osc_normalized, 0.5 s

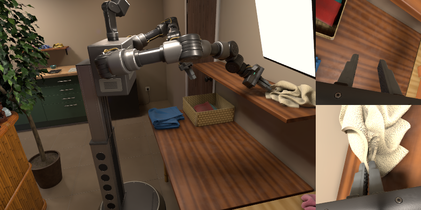R 840 -227 467, 80 -19 -58, -57 -56 -60, 5. L 516 145 431, 47 -16 -87, 29 -90 32, 36. Base. Camera 339 -1200 822, -5 92 -40, 100 2 -6

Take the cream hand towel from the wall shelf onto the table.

[-0.041, 0.022, 0.078, 0.000, 0.000, 0.000, 0.87, 0.000, 0.000, 0.000, 0.000, 0.000, 0.000, 0.34, 0.000, 0.000, 0.000]
